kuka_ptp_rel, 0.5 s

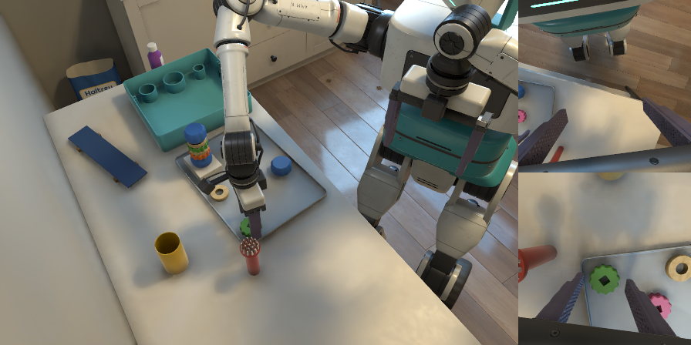R joints -56 142 33 98 -64 56 -108, 479 -287 38, 0 0 -100, -57 -82 0, 70. L joints 117 16 -75 105 -58 103 -84, 305 16 294, 0 0 -100, 0 100 0, 128. Torso joints 288. Base. Camera 915 126 946, -49 -41 -77, -57 82 -7

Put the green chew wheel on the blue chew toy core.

R: PTP_REL {A1 -1.41, A2 0.38, A3 -0.11, A4 -0.60, A5 -0.24, A6 -0.90, A7 -0.03}
